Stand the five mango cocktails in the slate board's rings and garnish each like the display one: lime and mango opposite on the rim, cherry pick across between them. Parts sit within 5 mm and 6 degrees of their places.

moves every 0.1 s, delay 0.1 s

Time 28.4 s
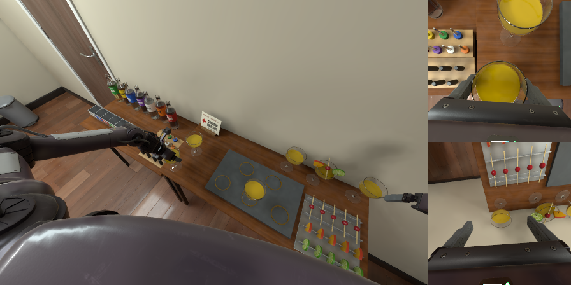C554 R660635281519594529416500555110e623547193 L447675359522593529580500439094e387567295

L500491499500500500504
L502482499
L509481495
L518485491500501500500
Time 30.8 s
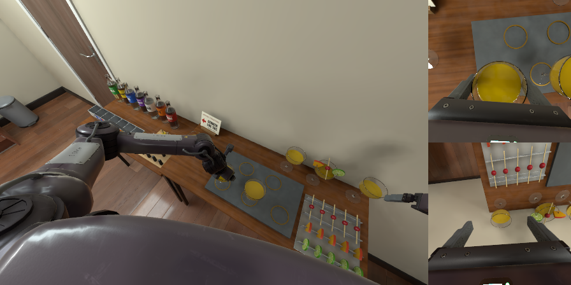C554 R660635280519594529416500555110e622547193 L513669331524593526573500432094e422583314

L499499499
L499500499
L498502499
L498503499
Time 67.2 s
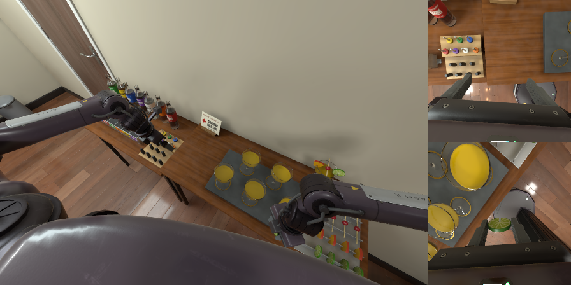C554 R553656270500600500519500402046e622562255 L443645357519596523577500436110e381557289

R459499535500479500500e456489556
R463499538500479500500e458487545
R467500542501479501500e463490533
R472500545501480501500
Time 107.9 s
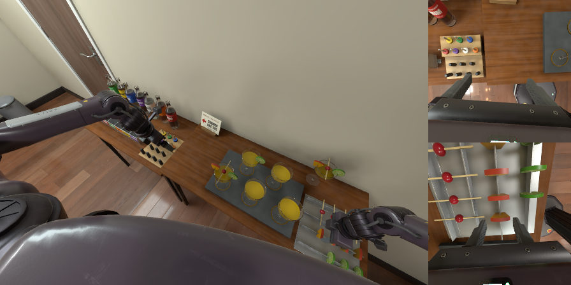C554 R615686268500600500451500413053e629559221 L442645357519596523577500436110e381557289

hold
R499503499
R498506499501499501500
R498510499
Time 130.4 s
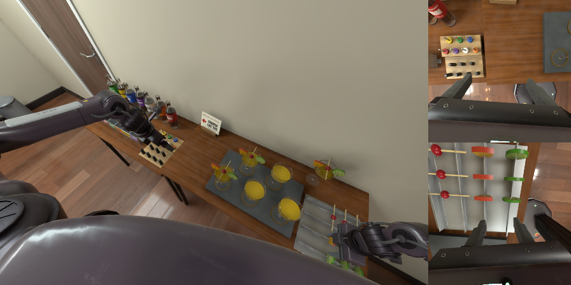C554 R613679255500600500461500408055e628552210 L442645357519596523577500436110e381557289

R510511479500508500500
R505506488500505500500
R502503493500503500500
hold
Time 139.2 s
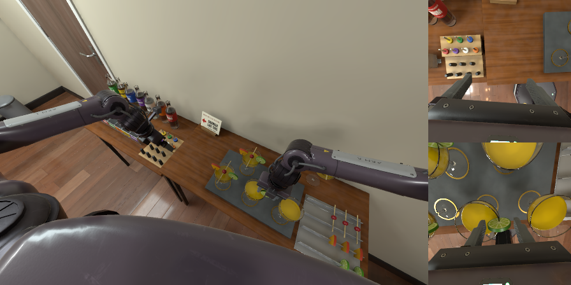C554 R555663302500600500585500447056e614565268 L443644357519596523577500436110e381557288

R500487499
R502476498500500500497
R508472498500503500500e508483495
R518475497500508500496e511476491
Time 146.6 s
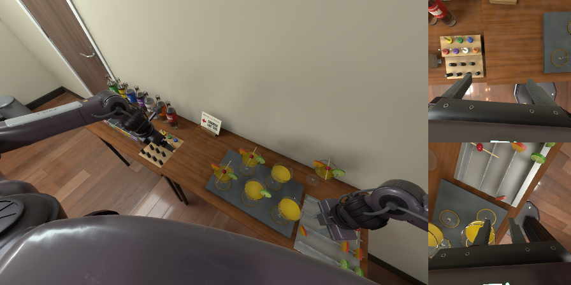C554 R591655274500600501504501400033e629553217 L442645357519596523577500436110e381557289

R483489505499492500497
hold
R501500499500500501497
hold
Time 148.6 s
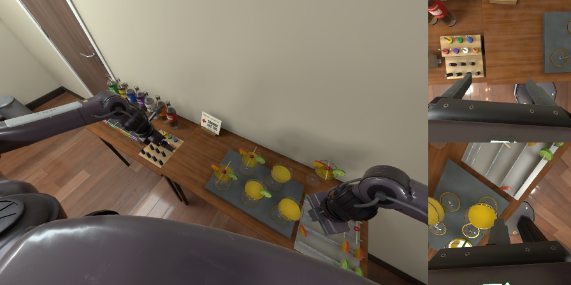C554 R584650276500600499516499401000e630554225 L442645357519596523577500436110e381557289

R522498494500501505540
R529498492500501506540
R530501491499501506540
R521511494499501506540
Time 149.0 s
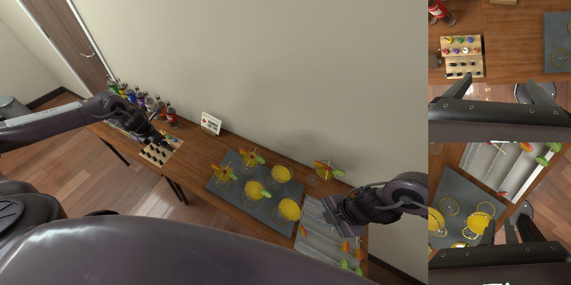C554 R594650273492600499514500401025e629551215 L442645357519596523577500436110e381557289

R511523497500501506500
R503537498499502508500
R499546498499503511500
R497549499499502511500
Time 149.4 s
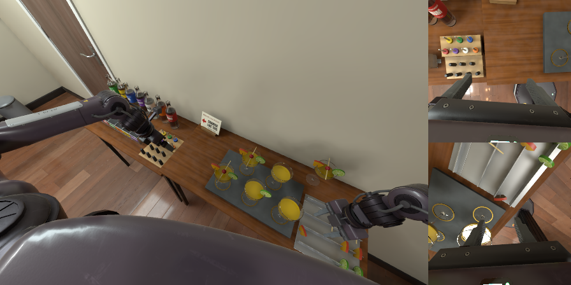C554 R599660273483598498512500401058e629552214 L442645357519596523577500436110e381557289

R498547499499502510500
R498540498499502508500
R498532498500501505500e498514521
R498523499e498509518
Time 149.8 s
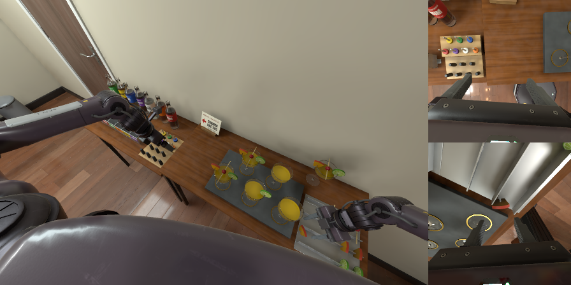C554 R597680272467594497509499400058e629559224 L442645357519596523577500436110e381557289

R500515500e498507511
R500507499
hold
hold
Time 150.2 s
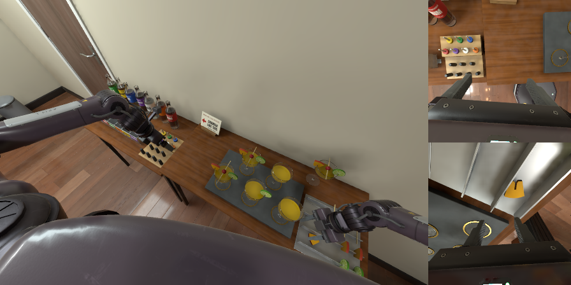C554 R597688272466594497509500400058e628562229 L442644357519596523577500436110e381557289

hold
hold
R502495496502493498500
R505491492503485495500
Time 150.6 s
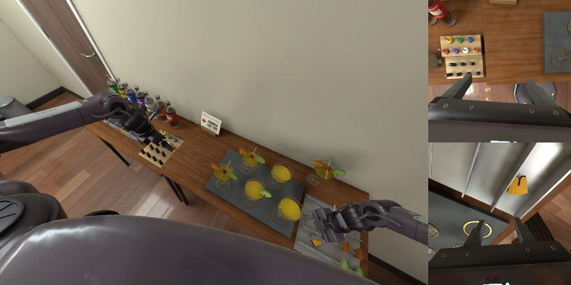C554 R597687272466594497509500400058e628562229 L442644357519596523577500436110e381557289

R508490489504480493500
R509491488505478493500
R511495485505477493500
R511499484505477493500
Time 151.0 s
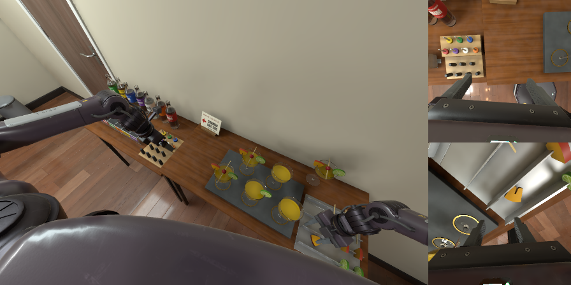C554 R601683267477597495540504409058e629559225 L442644357519596523577500436110e381557289

R511504486505477492500
R510509488505477492500
R508512490504477493500
R507512491504478493500
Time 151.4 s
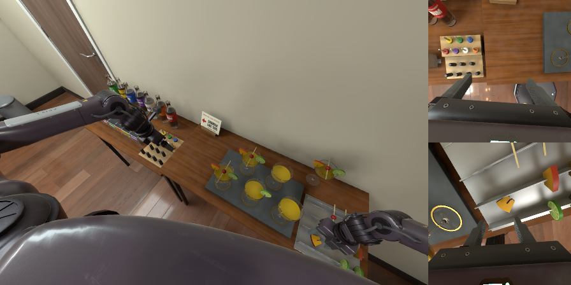C554 R606686262490599496570504429058e629558221 L442644357519596523577500436110e381557289

R506510494504481494500
R504508495504486495500
R502505497502492497500
R501501498
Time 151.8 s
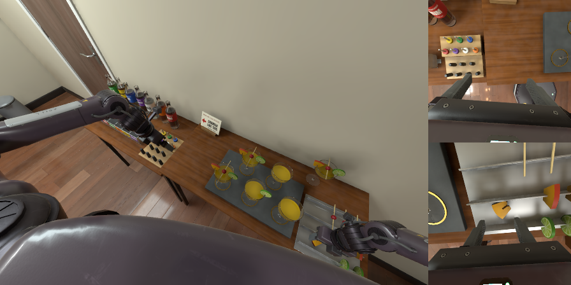C554 R608690260499600499585500448058e629559221 L442644357519596523577500436110e381557289

hold
hold
R500509499501501500500
R500517499
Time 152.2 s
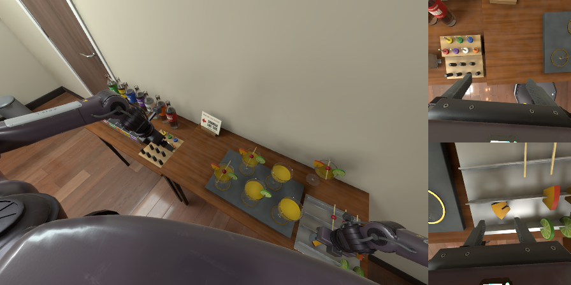C554 R608691259500600499586500450058e629559221 L442644357519596523577500436110e381557289

R500519499e498509516
R500516500
R500512500
R499509499
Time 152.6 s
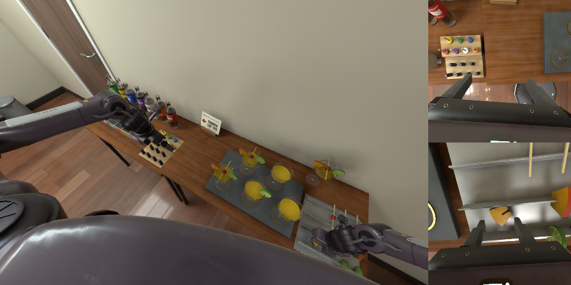C554 R608699259500600500586500449058e628563227 L442645357519596523577500436110e381557289

R498504502
R497500505
R498499506
R500499507
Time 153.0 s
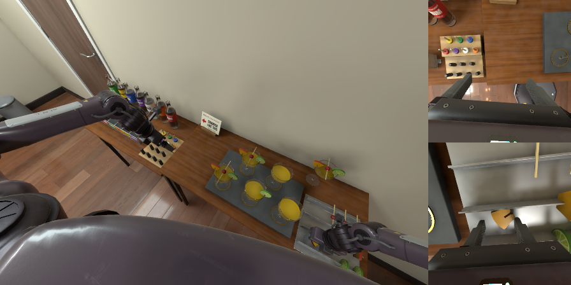C554 R608701261500600500586500449058e628565229 L442645357519596523577500436110e381557289

R501500507
R500500507
R498499506
R497499506
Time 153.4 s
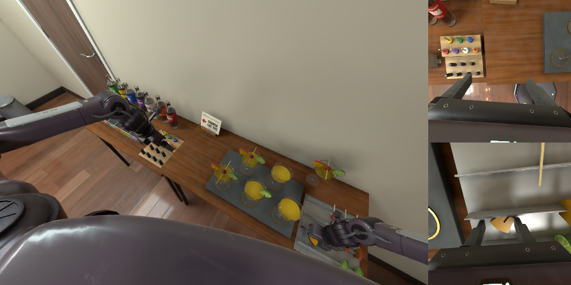C554 R608701264500600500586500449058e627566231 L442645357519596523577500436110e381557289

R495499506
R495499505
R494499505
R495500504
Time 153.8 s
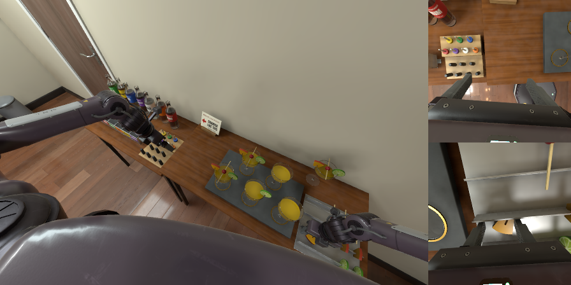C554 R606701267500600500586500449058e627567233 L442645357519596523577500436110e381557289

R499499501
R503498498
R503498497
hold
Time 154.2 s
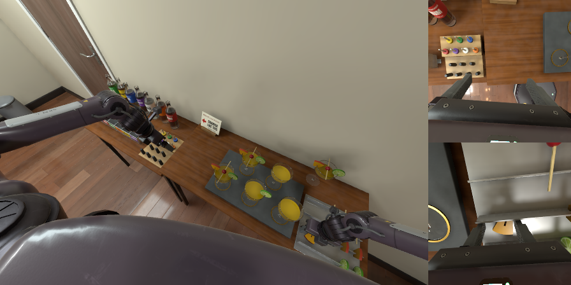C554 R606701268500600500586500449058e627567233 L442645357519596523577500436110e381557289

hold
hold
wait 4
R499500496500505500500
R498500494500511500500
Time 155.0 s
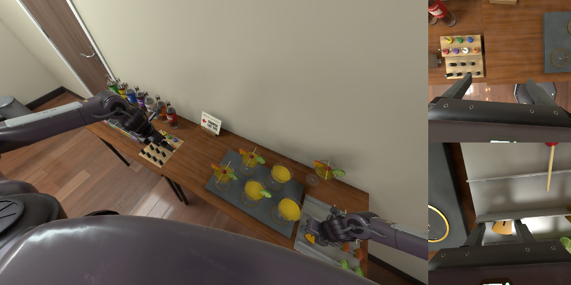C554 R606701267500600500586500449058e627567233 L442645357519596523577500436110e381557289

R498499492500515500500
R497499492500516500500
R497501492500516500500
R497502493500514500495
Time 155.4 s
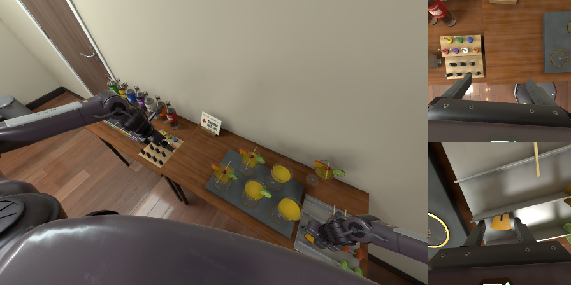C554 R605701265500600500576500435058e627567231 L442645357519596523577500436110e381557289

R498502495500508500500
hold
hold
R500500499
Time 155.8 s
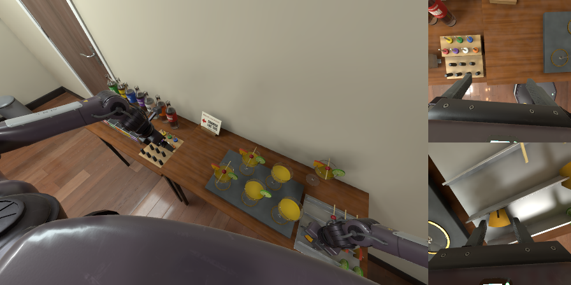C554 R604701263500600500564500424053e627567230 L442645357519596523577500436110e381557289

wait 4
R500500500500500500497
R500500500500500500496
hold
hold
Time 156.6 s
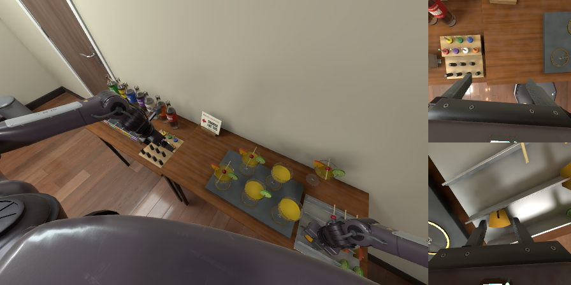C554 R605702263500600500565500424051e627568230 L442645357519596523577500436110e381557289

R500499499501500500497
hold
R500500498500500500497
hold
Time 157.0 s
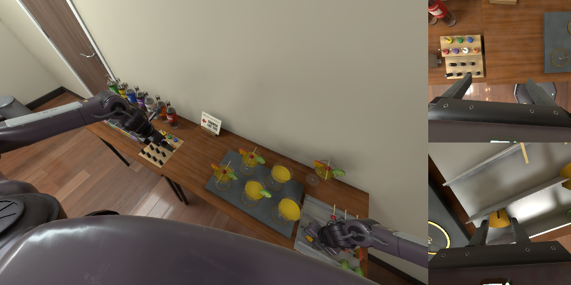C554 R605702263500600501565500424046e627567230 L442645357519596523577500436110e381557289

hold
hold
R499500499500500500497
R499500499500500500496
R500500499500500500509
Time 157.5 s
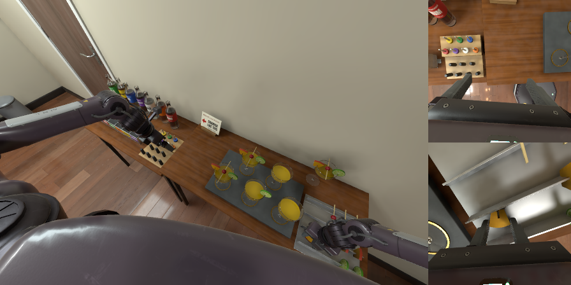C554 R605702263500600500565500424042e627567230 L442645357519596523577500436110e381557289

R500500499500500500497
R500500499500500500496
R500500499500500500509
hold
hold
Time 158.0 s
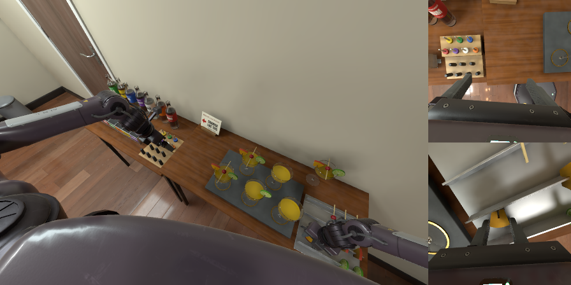C554 R604702263500600500565500424040e627567230 L442645357519596523577500436110e381557289

R500500499500500500497
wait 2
R500499499500500500509
R500499499500500500497
R500499500500500500496
R500500500500500500509
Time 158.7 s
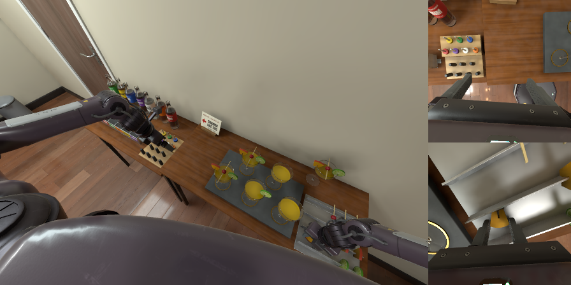C554 R605702263500600500565500424038e627567230 L442645357519596523577500436110e381557289

hold
hold
R499497499501500500497
R499493498501500500509
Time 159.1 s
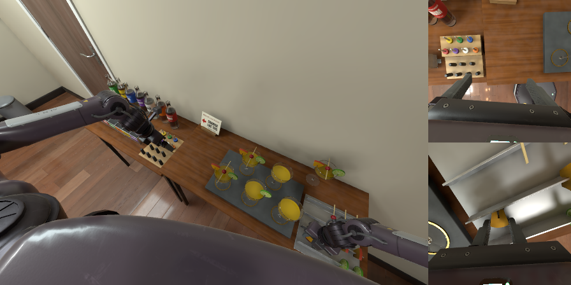C554 R605702263500600500565500424037e627568230 L442645357519596523577500436110e381557289

R500487498
R499481498
R500475499
R500474499
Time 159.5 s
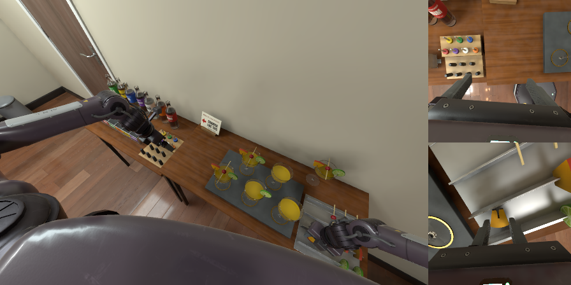C554 R604698263500600501565500424038e628564226 L442645357519596523577500436110e381557289

R500483499
R499494499
hold
hold
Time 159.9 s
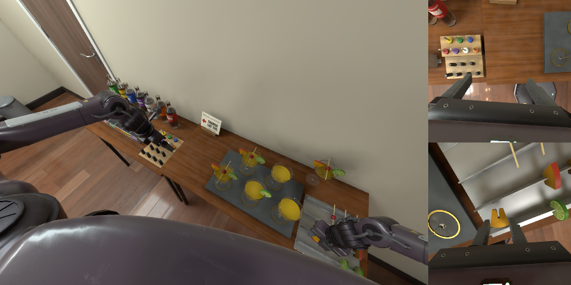C554 R604689263500600501565500424038e629560222 L442645357519596523577500436110e381557289

R500500498500506500500
R500500496500512500500
R500500493500520500500
R500501492500526500500
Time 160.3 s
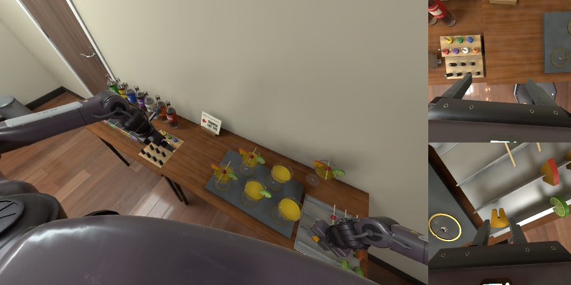C554 R604689262500600500558500418038e629560221 L442645357519596523577500436110e381557289

R500501491500529500500
R500501492500529500500e500499501
R499501492500529500500
R499501492500529500500
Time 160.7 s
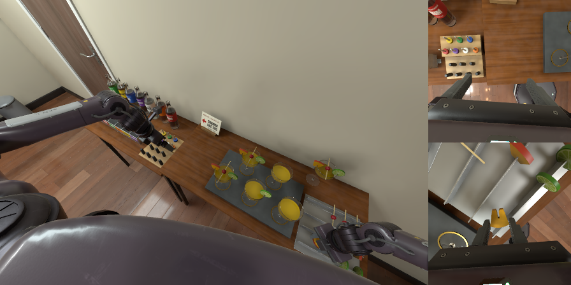C554 R604690259500600500519500402038e629560220 L442645357519596523577500436110e381557289

R500501490499529500500
R500501492500529500500
R500501492500527500500
R500501493500525500500
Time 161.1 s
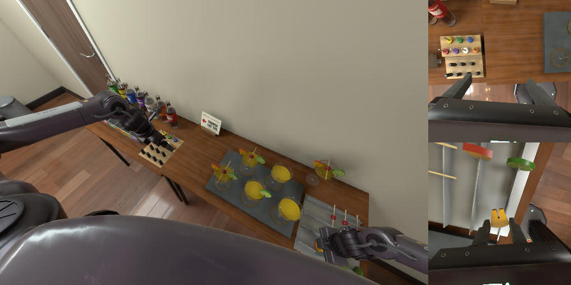C554 R604690256500600500475500403038e629559218 L442645357519596523577500436110e381557289

R500501495500517500500
R500501497500509500500
R500504498
R499507499500501500500
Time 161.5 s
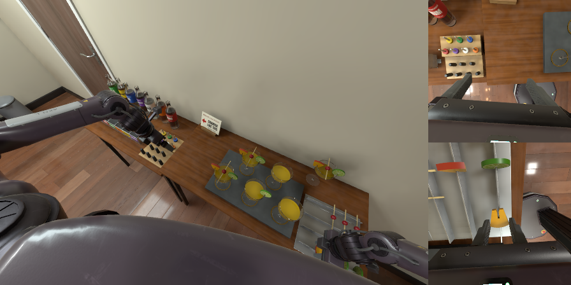C554 R604691254500600500450500413038e629559217 L442645357519596523577500436110e381557289

R499508499
R500506499
R500504499
R500503499
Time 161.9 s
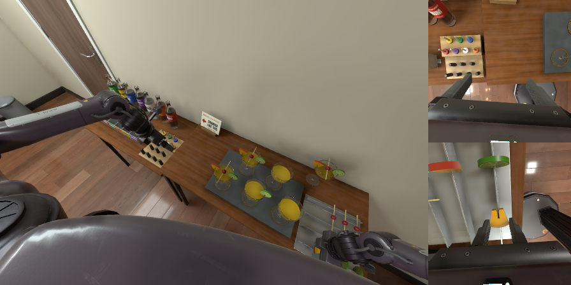C554 R604694254500600499449500414038e628561219 L442645357519596523577500436110e381557289

R500504499
R500504499
R500503499
hold
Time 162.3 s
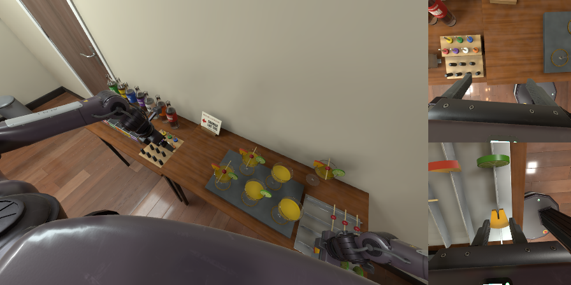C554 R604695254500600500449500414038e628562220 L443645357519596523577500436110e381557289

R500497499
R500491499
R500484499
R499482499
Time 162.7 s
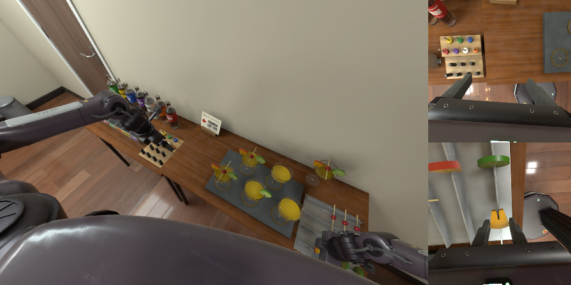C554 R604695254500600499450500414038e628561219 L442645357519596523577500436110e381557289

R499488499
R500495499
hold
R500500500
